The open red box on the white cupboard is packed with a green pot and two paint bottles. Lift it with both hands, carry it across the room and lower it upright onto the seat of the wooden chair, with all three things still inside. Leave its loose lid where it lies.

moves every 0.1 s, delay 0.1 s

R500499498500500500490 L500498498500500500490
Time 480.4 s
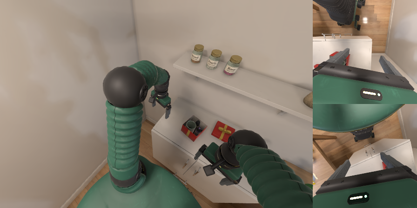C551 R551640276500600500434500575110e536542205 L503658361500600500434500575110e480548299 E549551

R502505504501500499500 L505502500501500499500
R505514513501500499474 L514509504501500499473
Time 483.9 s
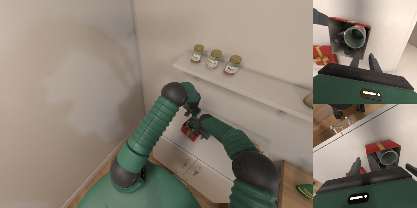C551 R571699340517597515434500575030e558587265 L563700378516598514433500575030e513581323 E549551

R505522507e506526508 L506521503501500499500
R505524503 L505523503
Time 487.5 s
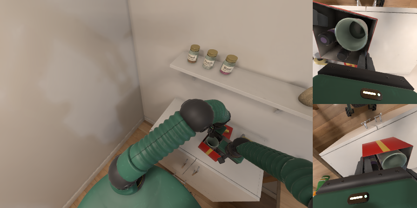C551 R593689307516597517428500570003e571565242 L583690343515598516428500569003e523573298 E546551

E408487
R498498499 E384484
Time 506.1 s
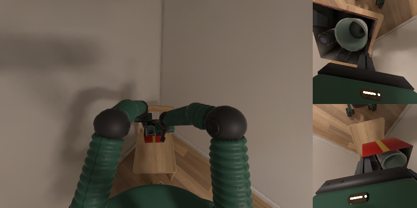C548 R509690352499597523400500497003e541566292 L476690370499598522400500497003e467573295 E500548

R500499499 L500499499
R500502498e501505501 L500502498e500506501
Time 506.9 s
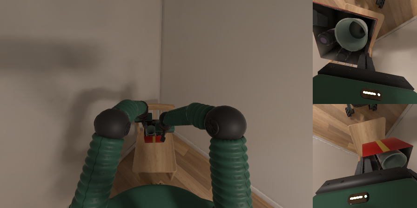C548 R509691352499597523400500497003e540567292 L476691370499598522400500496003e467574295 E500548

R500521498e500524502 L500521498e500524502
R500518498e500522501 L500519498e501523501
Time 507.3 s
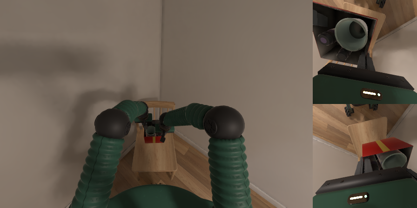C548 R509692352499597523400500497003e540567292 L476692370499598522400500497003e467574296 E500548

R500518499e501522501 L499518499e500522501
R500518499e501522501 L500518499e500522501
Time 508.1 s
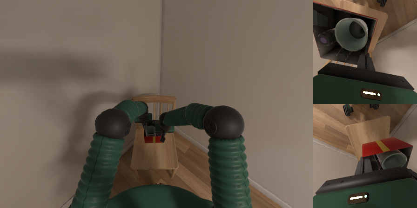C548 R509692352499597523400500497003e540567292 L476692370499598522400500497003e467574296 E500548

R500519498e501522501 L500519498e500523501
R500519499e500522501 L500519499e500523501
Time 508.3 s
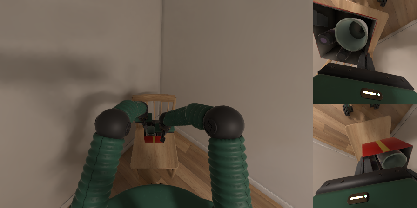C548 R509692352499597523400500497003e540567292 L476692370499598522400500496003e467574296 E500548

R500519499e500523501 L500519499e500523501
R500520499e501523501 L500520499e500523501
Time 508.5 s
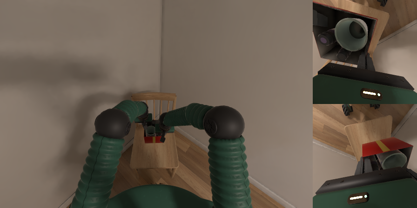C548 R509692352499597523400500497003e540567292 L476692370499598522400500496003e467575296 E500548

R500519498e501522501 L500519499e500523501
R500518498e501522501 L500518499e500522501
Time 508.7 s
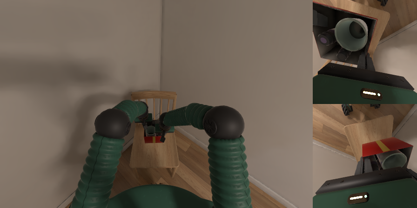C548 R509692352499597523400500497003e540567292 L476692370499598522400500496003e467575296 E500548

R500518499e501522501 L500518499e500522501
R500519499e501522501 L500519499e501522501
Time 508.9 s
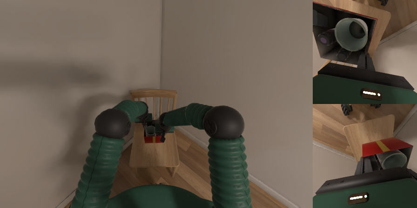C548 R509692352499597523400500497003e540567292 L476692370499598522400500497003e467575296 E500548

R500518499e501521501 L500518499e501522500
R500515499e502520499 L500515499e500520499
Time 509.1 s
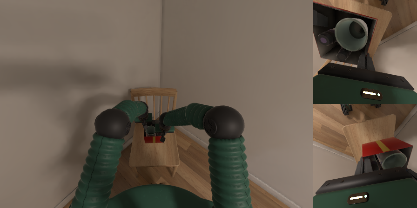C548 R509692352499597523400500497003e540567293 L476692370499598522400500497003e467575296 E500548

R500511498e503518498 L500511498e499518498
R500507498e502513499 L500507498e499513499
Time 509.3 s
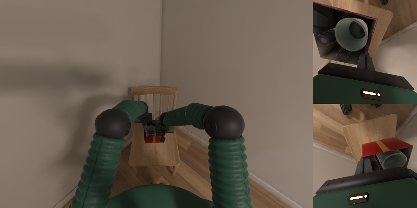C548 R509691352499597523400500497003e540567292 L476692370499598522400500497003e467574296 E500548

Re501507501 Le500508501
hold
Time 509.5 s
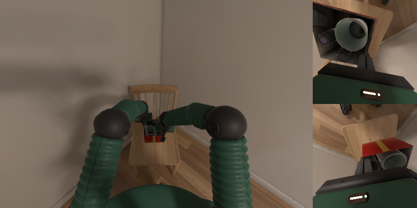C548 R509690352499597523400500497003e541566292 L476690370499598522400500496003e466573295 E500548

R500499499 L500499499
hold
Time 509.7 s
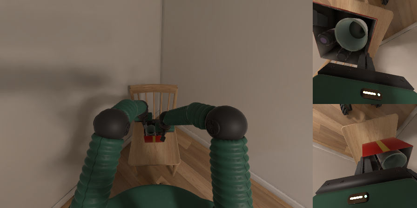C548 R509690352499597523400500497003e541566292 L476690370499598522400500497003e466573295 E500548

hold
hold
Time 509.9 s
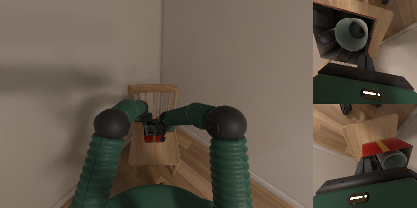C548 R509690352499597523400500497003e541566292 L476691370499598522400500496003e467574295 E500548

R498506505 L498506506
R495516513 L496516513
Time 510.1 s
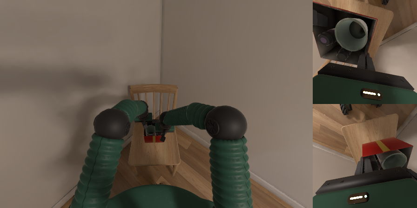C548 R509690352499597523400500497003e541566292 L476691370499598522400500496003e467574295 E500548

R493529519 L494529520
R493536522500501500500 L493536523501501500500
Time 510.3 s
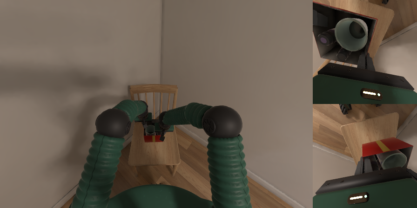C548 R508693355499597522400500497003e539570295 L475694373499598522400500497003e466577299 E500548

R493540521 L493540522501501500500
R494542519 L494542520
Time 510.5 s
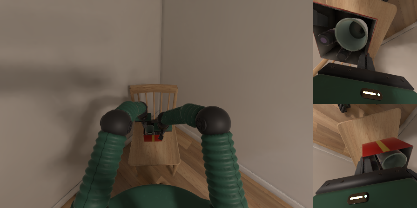C548 R507701359500598522400500497003e537577300 L474702377499598521400500497003e465585303 E500548

R495544515501501500500 L495543516
R496545512 L496544514501501500500
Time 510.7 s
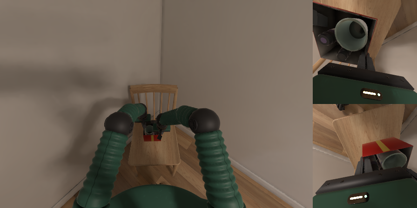C548 R505711363500598522400500498003e535585305 L473711382500598521400500497003e465594308 E500548

R496545510 L497545511
R497545507 L498544508501501500500
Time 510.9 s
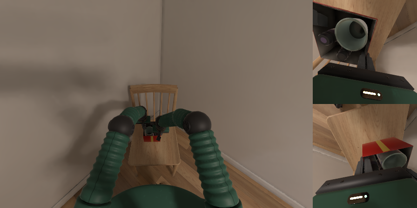C548 R504721366500598522400500498003e532594308 L472721385500598521400500498003e464604310 E500548

R498540504e496542510 L499540504
R499534502 L500533502
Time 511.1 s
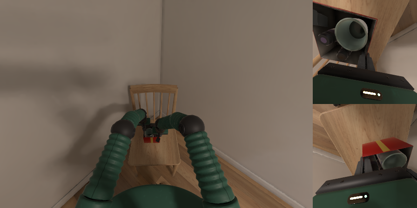C548 R504728368500598522400500499003e530603310 L472729387500598521400500498003e463614312 E500548

R500526500 L500525500
R500520499 L500519499
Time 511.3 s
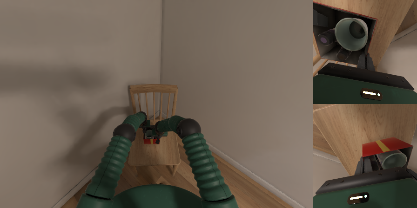C548 R504739369500597522400500499003e530610311 L471739388500598521400500499003e463622313 E500548

R500514499 L500514499
R500510499 L500510499
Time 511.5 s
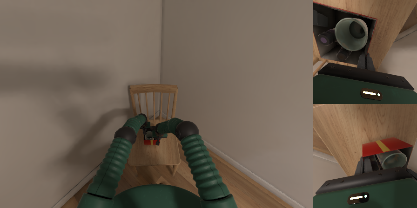C548 R504744369500597523400500499003e529615312 L471744388500598521400500499003e463627312 E500548

R500506499 L500506499
R500504498 L500504499
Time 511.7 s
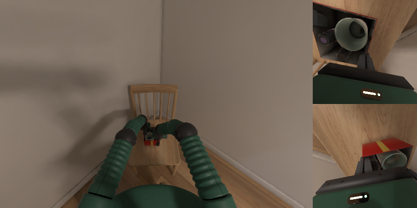C548 R504746369500597523400500499003e529618312 L471747388500598521400500499003e463631312 E500548

R500501499 L500501499
hold
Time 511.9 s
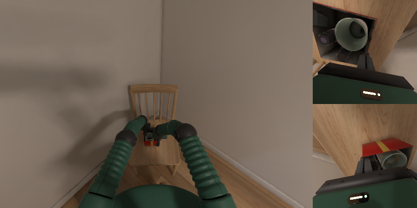C548 R504748369500597523400500499003e528619312 L471748388500598522400500499003e463632312 E500548

R500499499499500500500
hold
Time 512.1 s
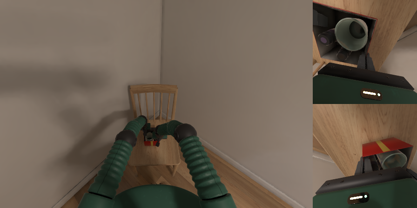C548 R503748370500597523400500499003e528619313 L471748389500598522400500499003e463633313 E500548

hold
R500498499500500500500
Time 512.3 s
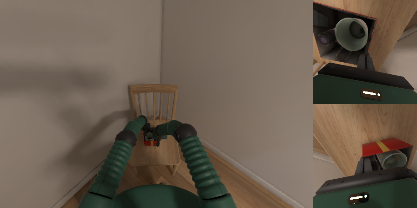C548 R503748370500597523400500499003e528619313 L471748389500598522400500499003e463633313 E500548

hold
hold
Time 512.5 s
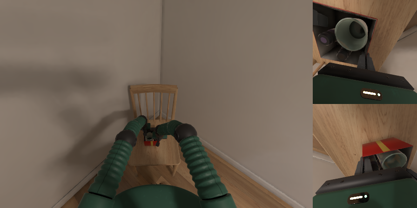C548 R503748369500597523400500499003e528619313 L471748389500598522400500499003e463633312 E500548

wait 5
R500499499500500500522 L500501498500500500521
hold
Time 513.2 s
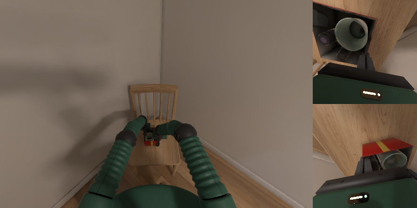C548 R503748369500597523400500499003e528619313 L471748389500598522400500499003e463633312 E500548

hold
hold
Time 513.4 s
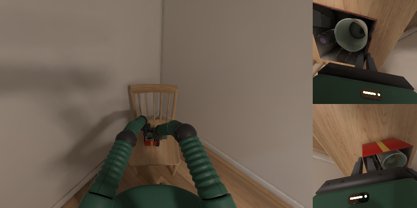C548 R503748369500597523400500499024e528619312 L471749388500598522400500499018e463633312 E500548

R500496499 L500495499
R500489497 L500488497
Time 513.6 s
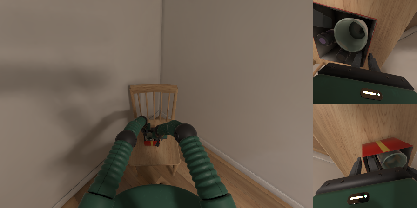C548 R503748369500597523400500499025e528619312 L471749388500598522400500499024e463633312 E500548

R501481495 L500479495
R501470492 L500469492
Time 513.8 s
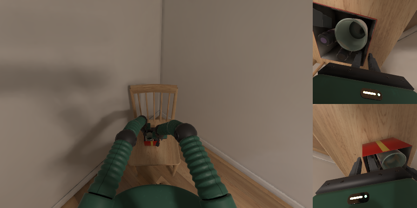C548 R503746369500597523400500499025e528617312 L471747388500598522400500499024e463631312 E500548

R501462490500500500510 L500461490500500500511
R504455488 L497454488
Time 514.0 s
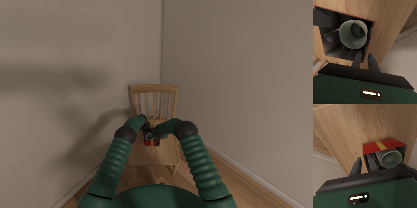C548 R504741367500597523400500499025e528611311 L471742386500598522400500499024e463623313 E500548

R508451486499500500540 L493450486499500500540
R514450485499500500536 L487450485499500500536
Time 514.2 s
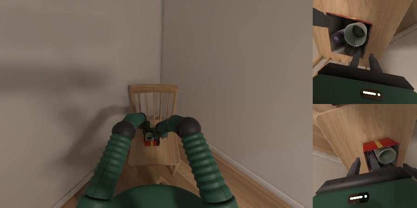C548 R504732365499597523400500499035e528602310 L471733384500597523400500499035e463612312 E500548

R519452484499500500540 L481452484499500501540
R524454484499500499540 L477454483499500501540
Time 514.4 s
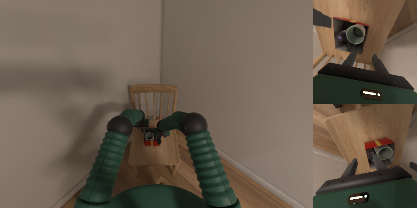C548 R507722362499597523400499499063e531592307 L468722382500597523400501499063e462600310 E500548

R525457484499500499533 L476457483499500500533
R523465486e525472485 L478465486
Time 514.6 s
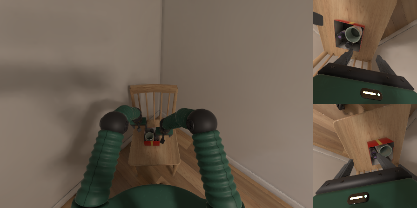C548 R511712359500597523400500499092e535582303 L464713378500597523400500499092e459591307 E500548

R518475490e521482489 L483475490
R510487495e512492495 L490487494
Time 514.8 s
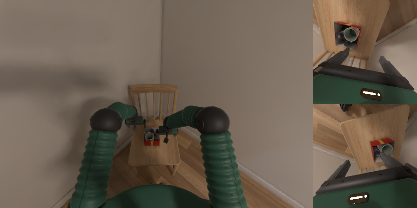C548 R516705357500597523400500499110e540576300 L459705376500597523400500499110e456583304 E500548

hold
hold
